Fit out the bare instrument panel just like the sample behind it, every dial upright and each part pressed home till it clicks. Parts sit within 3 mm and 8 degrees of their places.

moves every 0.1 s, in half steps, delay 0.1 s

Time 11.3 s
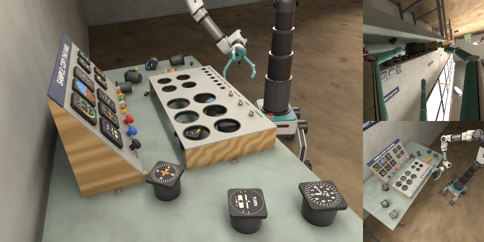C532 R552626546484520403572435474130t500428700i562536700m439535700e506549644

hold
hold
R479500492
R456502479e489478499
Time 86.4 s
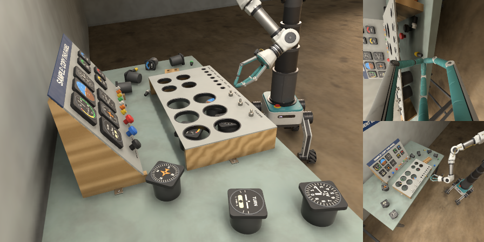C532 R551639543421557476562570464000t500494699i505503700m495503700e563544619

R503498503445540483500
R502498501445540485500
R501496502444540485500
R502496501444540485500
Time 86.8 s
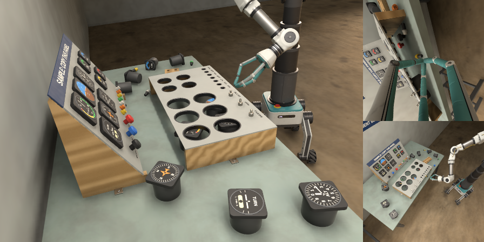C532 R552639543421557477555548432000t500494699i505503700m495503700e562548621

R501496502443540483500
R501496502443540483500
R501498502443540483500e499518511
R501498502443540483500
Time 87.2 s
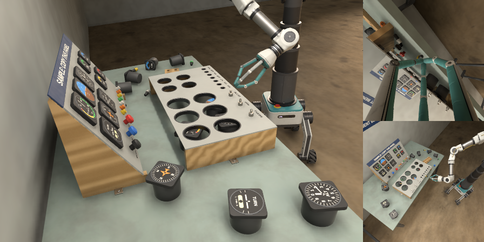C532 R552639543421557476540518410000t500494699i505503700m495503700e562551624

R502498501444540485500
R502496501445540483500
R503498503445540483500
R501496502445540485500
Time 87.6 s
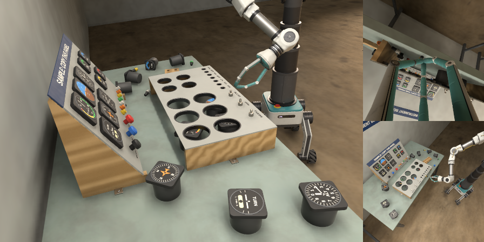C532 R552639543422557476519485403000t500494699i505503700m495503700e562554626

R494502502450536487500
R487508498459530489500
R471520492473518493500e504510507
R457528490486510496500e505506503
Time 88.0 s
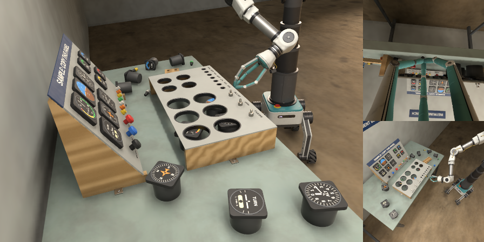C532 R549641542421557477499461408000t500494699i505503700m495503700e563558628

R455524488
R464512490
R473502493
R478498496
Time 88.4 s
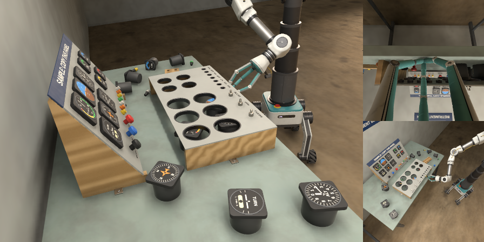C532 R543644540421557477497459409000t500494699i505503700m495503700e563558628

R482496497
R484496496
R487496498
R489496497
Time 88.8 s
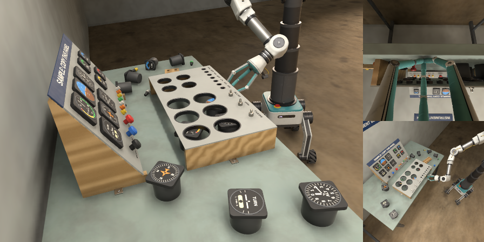C532 R540644539421557477498459409000t500494699i505503700m495503700e562558628

R491496498
R494496500
R494498500
R494498500
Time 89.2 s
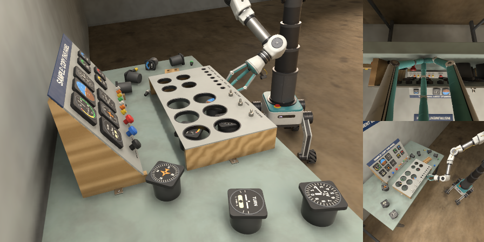C532 R538644539421557477498459409000t500494699i505503700m495503700e562557628

hold
R496496499
R496496499
R498494501
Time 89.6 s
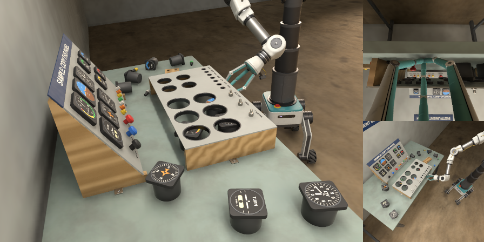C532 R537644539421557477498459409000t500494699i505503700m495503700e562557628

R521486508
R544478516
R562472519
R563472521e501494496
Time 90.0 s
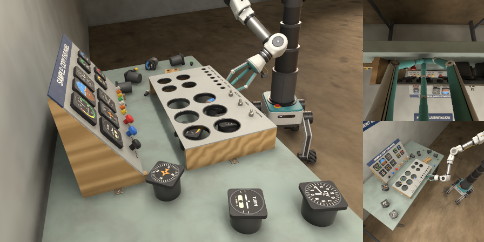C532 R542642540422557476498459409000t500494699i505503700m495503700e561557629

R548476515
R530484510
R516492506t500505499
hold
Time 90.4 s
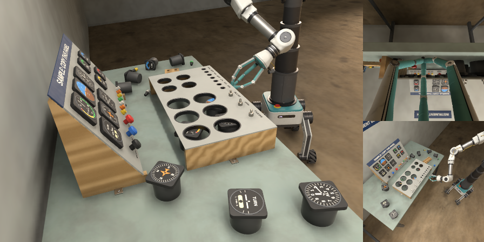C532 R548639542421557476498459409000t500495699i505503700m495503700e561556628

R505496503
hold
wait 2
R503492503494490502500t500503499i495497498m505498498
R504488507490478501500t500501499i498498499m502499499
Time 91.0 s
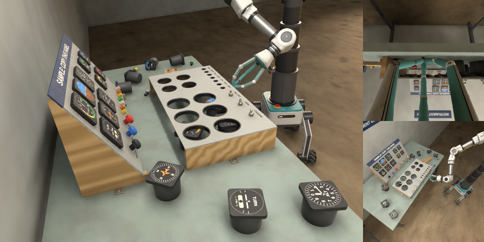C532 R548639542421557476498459409000t500495699i505503700m495503700e561556628

R503486510488470501500t500493500i505503500m494504500
R501484512486466502500t500497500i502501500m497502500
R503484510486466502500t500493500i506503500m493504500
R505484509486466502500t500497500i503502500m497502500
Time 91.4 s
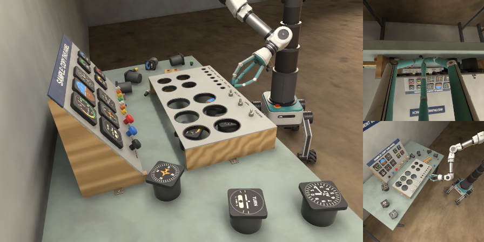C532 R549637542426554460512453413007t500490699i508505699m492506700e551554634

R504484507486466502500t500492500i507504500m493504500
R502484508487466504500t500497500i503502500m497501500
R502486508487468504500t500493500i506504500m494503500e454478534
R502486508485468505500t500498500i503502500m498500500
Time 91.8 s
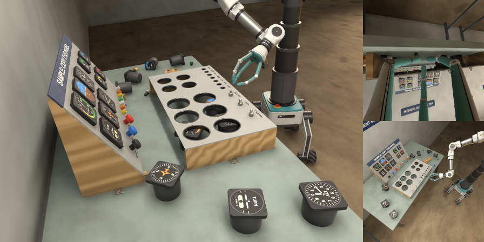C532 R550635542434550443529447420021t500483699i514508700m485509700e543552640

R502486508485468505500t500493500i506504500m494503500
R503486510485466505500t500498500i502501500m498501500
R502486508485466505500t500493500i506503500m494503500
R502486508485466505500t500498500i502501500m498501500
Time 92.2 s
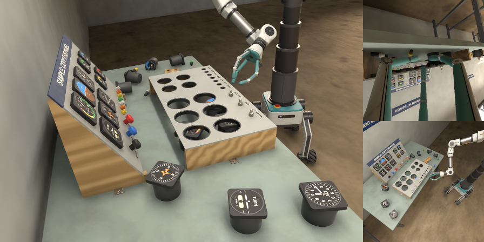C532 R551633542445543428544442432033t500477699i520512700m480512700e537549646

R502486506483468505500t500493500i506504500m494504500
R500486506483468505500t500498500i502501500m498501500
R502486506483468505500t500493500i506503500m494503500
R499486504483468507500t500498500i502501500m498501500e477482521
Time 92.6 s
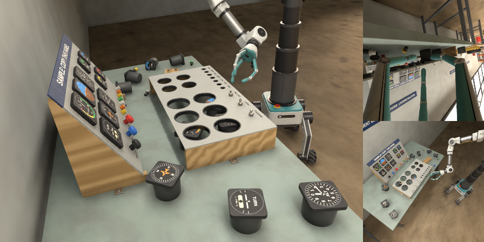C532 R551630541458534416556437446045t500471699i525515700m475514700e532547651

R499488496485472506500t500493500i506504500m494504500
R497488488489476505500t500490500i509505500m491506500
R496492487492482502500t500485500i513508500m487508500
R497492490494488502500t500484500i515508500m485508500
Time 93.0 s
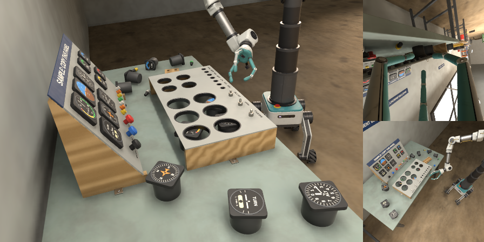C532 R552628540471526408566436461066t500460700i534520700m466520700e530545653

Rt500484500i515509500m485508500
Rt500484500i515508500m485508500
Rm490506499
hold
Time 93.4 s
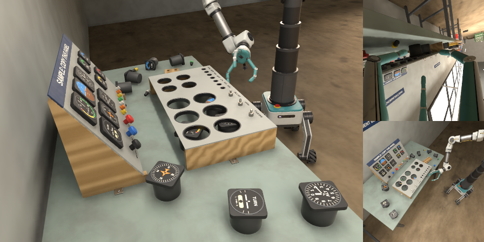C532 R551628539474524407567435464111t500438700i554531700m447531700e530544653

hold
hold
R478498490
R454500478
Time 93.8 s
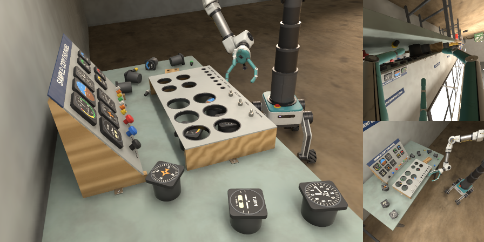C532 R551628539474525407567435464117t500435700i556532700m444533699e530544653

R433500470
R426500468
R425500466e500490492
R430502466
